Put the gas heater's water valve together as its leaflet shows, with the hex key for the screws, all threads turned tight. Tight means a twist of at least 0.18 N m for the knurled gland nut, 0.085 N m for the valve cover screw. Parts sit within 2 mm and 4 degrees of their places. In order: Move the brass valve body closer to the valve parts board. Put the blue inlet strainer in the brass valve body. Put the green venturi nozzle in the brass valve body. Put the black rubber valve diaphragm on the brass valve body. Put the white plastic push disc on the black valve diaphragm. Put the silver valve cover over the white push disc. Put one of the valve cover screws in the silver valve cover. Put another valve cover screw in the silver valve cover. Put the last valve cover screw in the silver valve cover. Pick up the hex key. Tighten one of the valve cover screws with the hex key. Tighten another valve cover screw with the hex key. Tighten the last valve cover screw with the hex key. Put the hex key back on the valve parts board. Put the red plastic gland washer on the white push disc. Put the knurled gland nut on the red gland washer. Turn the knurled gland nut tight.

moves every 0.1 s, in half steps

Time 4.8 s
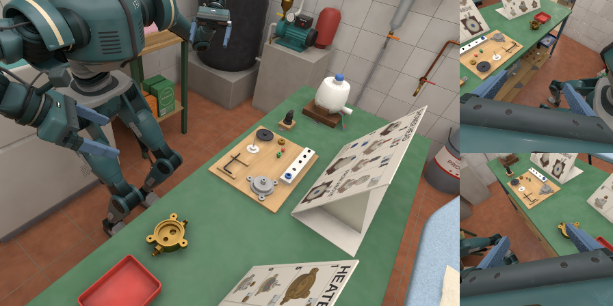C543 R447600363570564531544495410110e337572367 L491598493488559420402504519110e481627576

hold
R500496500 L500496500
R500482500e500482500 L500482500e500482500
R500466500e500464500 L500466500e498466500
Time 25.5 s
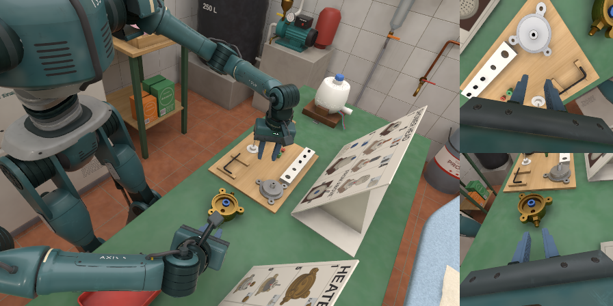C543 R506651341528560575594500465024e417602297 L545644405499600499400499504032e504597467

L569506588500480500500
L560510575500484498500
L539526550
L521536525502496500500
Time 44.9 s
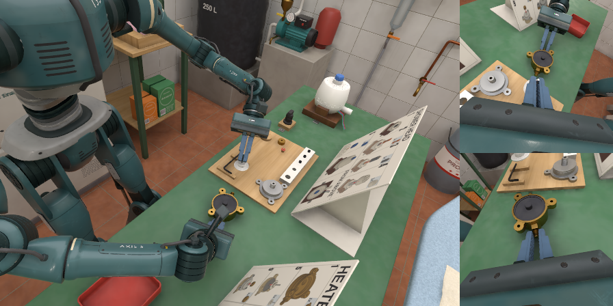C543 R510658350528560575594500465012e422605303 L522637387480561423403500525004e488607489

L456500388498526500500
L460504400498524500500
L467512416498520500500
L479526443
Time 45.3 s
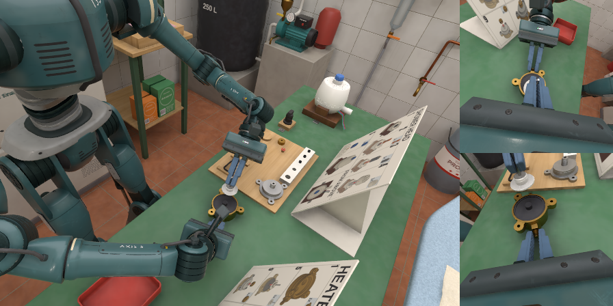C543 R510658350528560575594500465012e422605303 L513638366467560427409500541004e493611470

L488536473
L496528492500500500500
hold
hold
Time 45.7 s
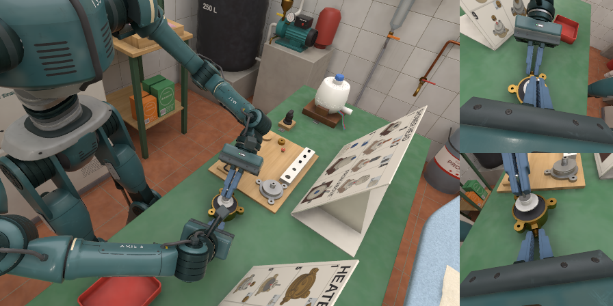C543 R510658350528560575594500465012e422605303 L511643362466560428410500543004e492613466

hold
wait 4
L502504500
L502508500
L500508500
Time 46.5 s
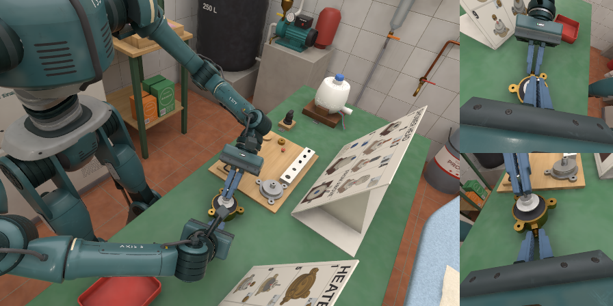C543 R510658350528560575594500465012e422605303 L512644362466560428410500543004e492613466

L498508500
L500508500
L500506500
hold
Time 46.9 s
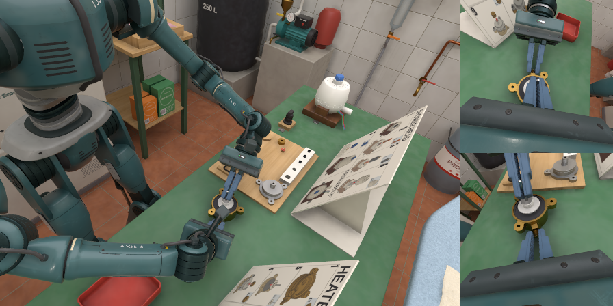C543 R510658350528560575594500465012e422605303 L512646362466560428410500543004e491614466

hold
hold
L500506500
L500510502
hold
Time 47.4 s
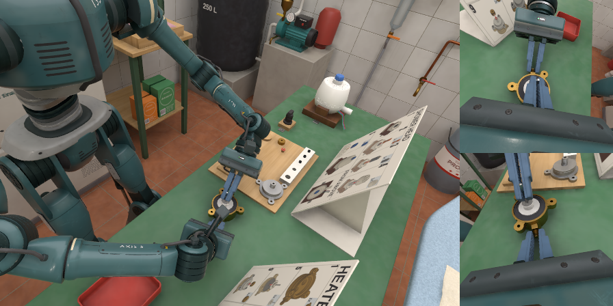C543 R510658350528560575594500465012e422605303 L512647362466560428410500543004e491614466

L500502500500500500514
hold
hold
hold
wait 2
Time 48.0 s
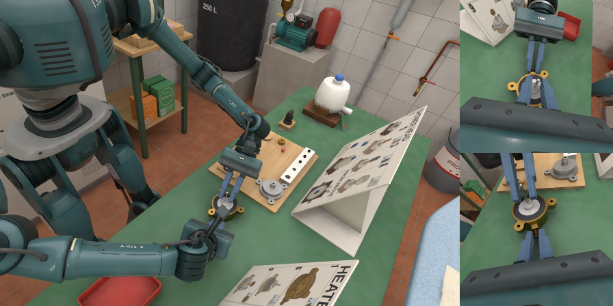C543 R510658350528560575594500465012e422605303 L512647362466560428410500543018e491614466

L500466500e504496502
L504434504500498500514e512488507
L531428516500488500500
L560446531500476500500
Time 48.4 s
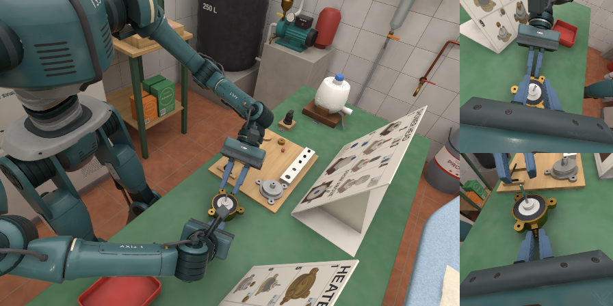C543 R510658350528560575594500465012e422606303 L514637363468560427408500540030e493612468

L589468545498466500500
L605488554496462500500
L611502558496462500500
L605510556496462500500
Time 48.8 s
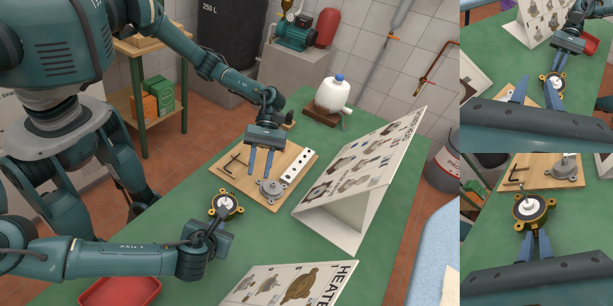C543 R510658350528560575594500465012e422606303 L535633374488559420401500515032e494609475

L585530545494466500500
L560550531494470500500
L531560516496480500500
L508554506498490500500
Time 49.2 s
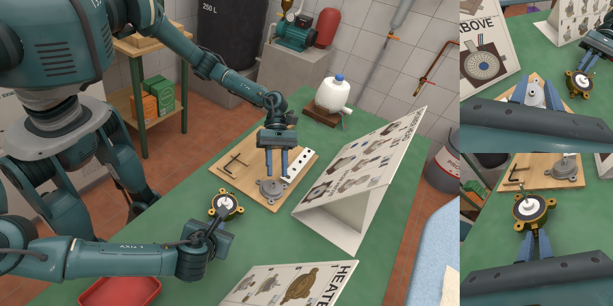C543 R510658350528560575594500465012e422606303 L549642381505556417400499494032e491611477

L498536500500496500500
hold
L500502500
hold
L500502500
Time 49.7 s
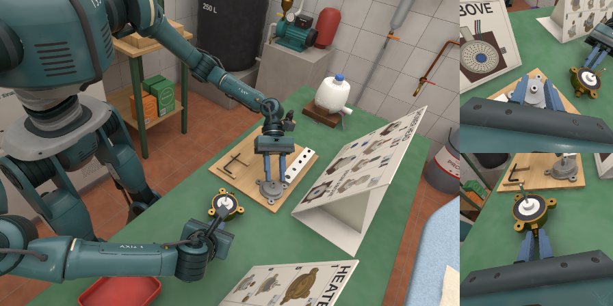C543 R510658350528560575594500465012e422606303 L548646381506556417400499492032e490612477

L500512500
L500524500
L500526500
L500522498
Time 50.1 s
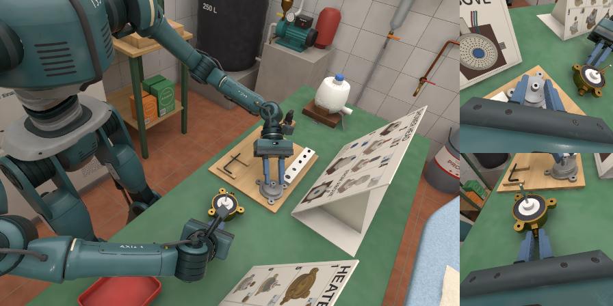C543 R510658350528560575594500465012e422606303 L548650381506556417400499492032e489613476

hold
L500504500
hold
hold
L500500500500500500476
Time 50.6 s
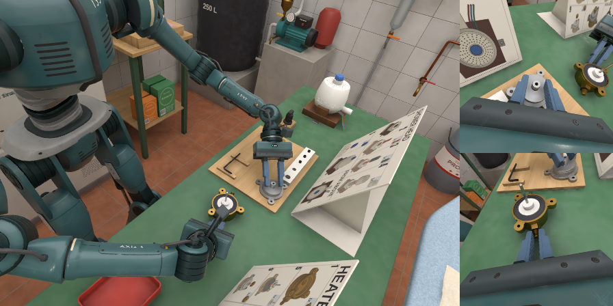C543 R510658350528560575594500465012e422606303 L548652381506556417400499492032e489614475

hold
hold
hold
hold
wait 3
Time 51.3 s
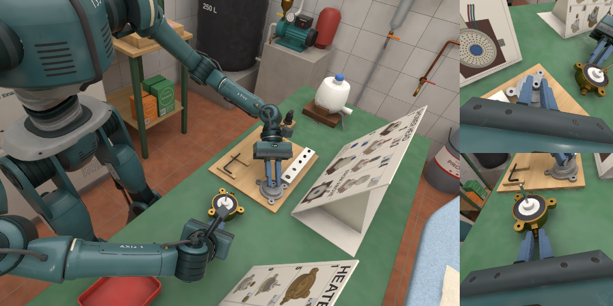C543 R510658350528560575594500465012e422606303 L548652381506556417400499492015e489614475

L500480500
L500456500500502500500
L500426500502512500500
L494408496504526500500e534466494
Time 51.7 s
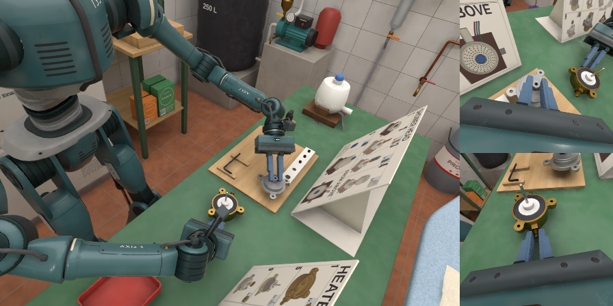C543 R510658350528560575594500465012e422606303 L548643381504556417400499495015e491611477

L471408486504536500500e535468482
L440426469502544500500
L415458455502546500500
L403482449500546500500
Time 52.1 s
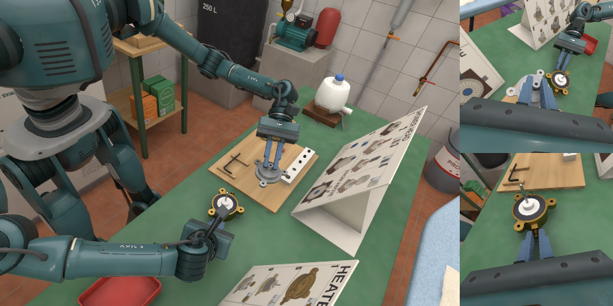C543 R510658350528560575594500465012e422605303 L537628375480558421403500525015e497606472

L399498448498546502500
L403502451498544502500
L413510457496540502500
L430518464496532502500
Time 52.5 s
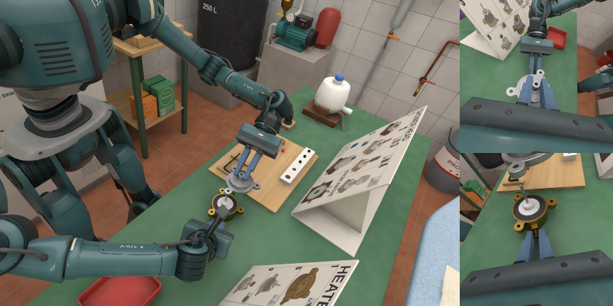C543 R510658350528560575594500465012e422605303 L517629365456557430416500554015e498608463

L457532478498520502500
L483538491498510502500
L496530500
L500510500500500500500
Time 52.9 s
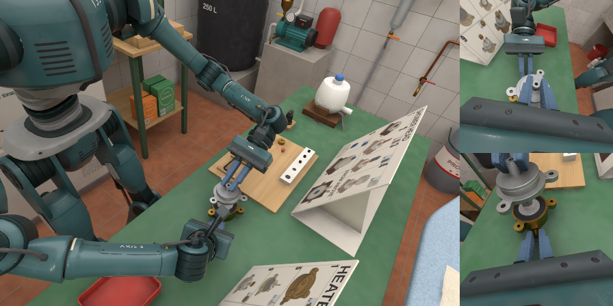C543 R510658350528560575594500465012e422605303 L511635362448555434421499562015e496610459

hold
hold
L502506502
L502514500
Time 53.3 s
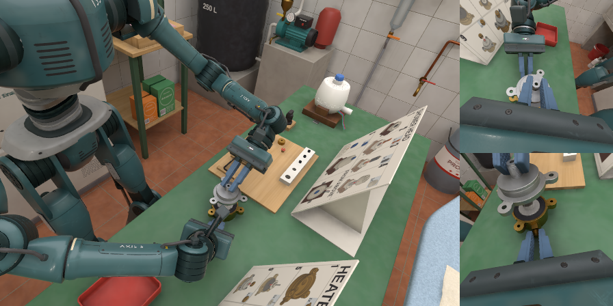C543 R510658350528560575594500465012e422605303 L511636362449555434421500562015e496610459

L500516500
L500512500
L500510502
L500510500
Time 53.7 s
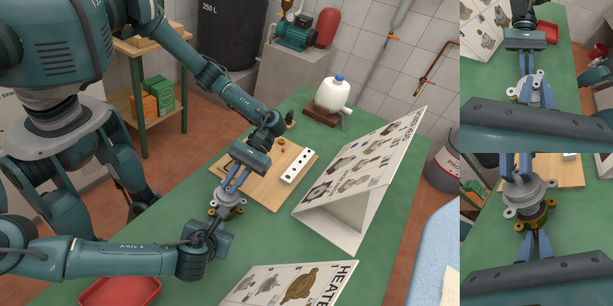C543 R510658350528560575594500465012e422605303 L512638362449555434421500562015e496610459

hold
hold
hold
L500508500
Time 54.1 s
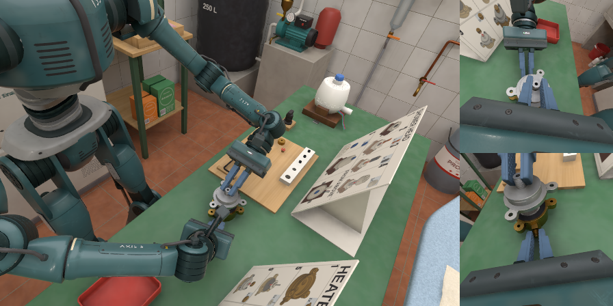C543 R510658350528560575594500465012e422605303 L512639362449555434421500562015e495611459

L500518500
L498522500
L498520500
L498518500500500498500
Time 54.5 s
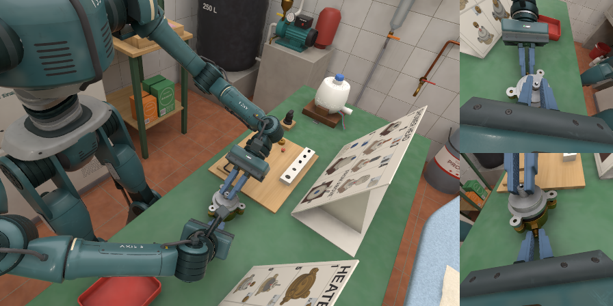C543 R510658350528560575594500465012e422605303 L511644362449555434421500562015e495612458

L500518500
L500512500
hold
hold
L500500500500500500513
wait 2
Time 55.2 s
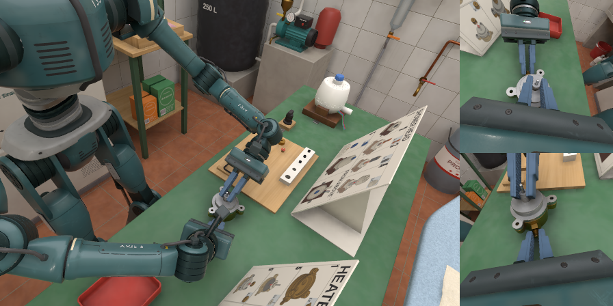C543 R510658350528560575594500465012e422605303 L511646362449555434421500562015e494612458

hold
hold
hold
hold
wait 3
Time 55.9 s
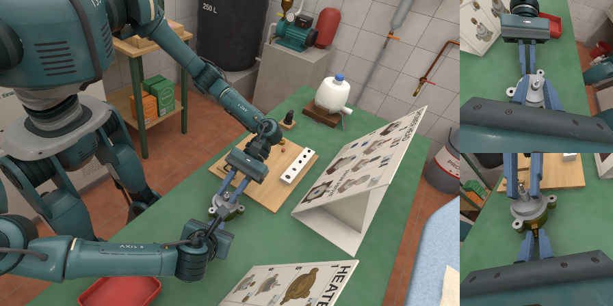C543 R510658350528560575594500465012e422605303 L511646362449556434421500562028e494612458

L500470500
L504440504500498500494
L529434522506492500500
L557450545514482499500
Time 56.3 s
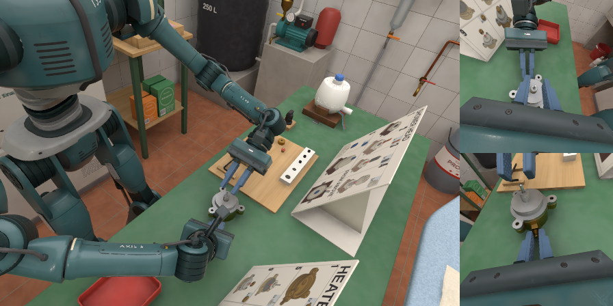C543 R510658350528560575594500465012e422605303 L513636364451557434420499560022e497609460

L582472562518472497500e518472539
L596488573522466497500e512474541
L600498577522464497500
L603498578520462495500
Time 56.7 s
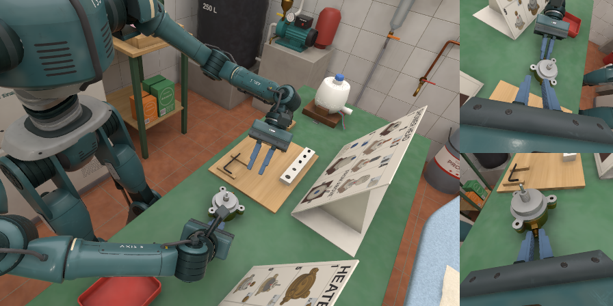C543 R510658350528560575594500465012e422605303 L533633378467568434408494539022e500603469

L603500578520462495500
L603500578518462495500
L602500576516460495500
L600500577514458495500
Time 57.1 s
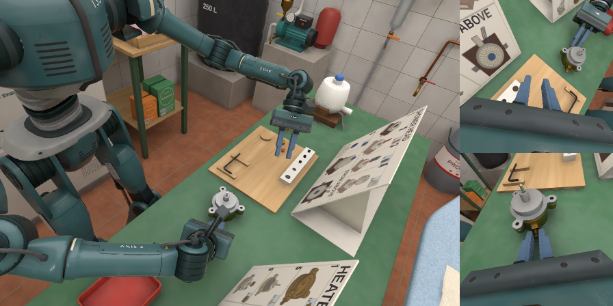C543 R510658350528560575594500465012e422605303 L554633394488577437401494511022e502597475

L598504577514460495500
L594514571512460493500
L571538554510464493500
L544562536508470494500
